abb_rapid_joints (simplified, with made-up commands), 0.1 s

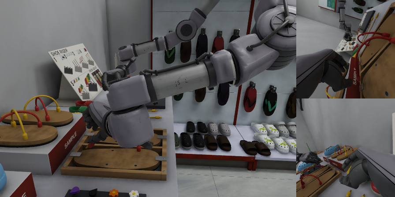R joints 32 -10 44 70 -66 -41, 535 77 120, -32 79 -52, 83 50 25, 11, tips 15 29 124, 22 65 126, 5 44 74, -11 40 66, -27 38 59. L joints 0 40 71 121 -53 -132, 482 404 98, 69 -17 -70, -24 87 -44, 27, tips 15 -26 124, 22 -68 125, 5 -68 125, -11 -40 66, -27 -38 59. Torso joints 619. Base. Camera 236 900 390, 16 -93 -34, -99 -17 0
T_ROB_R: MoveAbsJ [31.6,-10.0,43.5,70.5,-65.6,-41.0], v10, fine, tool0;
T_ROB_R: g_MoveTo 10.6;
T_ROB_R: Set_thumb [14.6,28.5,124.2];
T_ROB_R: Set_index [22.0,64.7,125.8];
T_ROB_R: Set_middle [5.0,43.6,74.4];
T_ROB_R: Set_ring [-11.3,40.2,65.8];
T_ROB_R: Set_little [-27.1,37.8,59.2];
T_ROB_L: MoveAbsJ [-0.4,40.0,71.1,121.1,-53.4,-131.9], v10, fine, tool0;
T_ROB_L: g_MoveTo 27.4;
T_ROB_L: Set_thumb [15.0,-25.6,124.0];
T_ROB_L: Set_index [22.4,-68.2,125.2];
T_ROB_L: Set_middle [5.0,-67.8,125.2];
T_ROB_L: Set_ring [-11.3,-39.9,66.1];
T_ROB_L: Set_little [-27.0,-37.5,59.3];
Set_torso [618.8];
Set_base [0.0,0.0,0.0];

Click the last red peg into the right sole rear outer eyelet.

T_ROB_R: MoveAbsJ [31.5,-9.9,43.8,70.4,-65.7,-40.9], v20, fine, tool0;
T_ROB_R: g_MoveTo 10.4;
T_ROB_R: Set_thumb [15.2,27.8,124.2];
T_ROB_R: Set_index [21.7,64.7,125.8];
T_ROB_R: Set_middle [5.0,43.8,73.8];
T_ROB_R: Set_ring [-11.4,40.2,65.9];
T_ROB_R: Set_little [-27.4,38.0,58.5];
T_ROB_L: MoveAbsJ [-2.0,38.8,73.6,117.1,-48.3,-129.5], v200, fine, tool0;
T_ROB_L: g_MoveTo 27.6;
T_ROB_L: Set_thumb [15.0,-25.5,124.0];
T_ROB_L: Set_index [22.6,-68.3,125.1];
T_ROB_L: Set_middle [5.0,-68.1,125.4];
T_ROB_L: Set_ring [-11.4,-39.9,66.0];
T_ROB_L: Set_little [-27.3,-37.5,58.9];
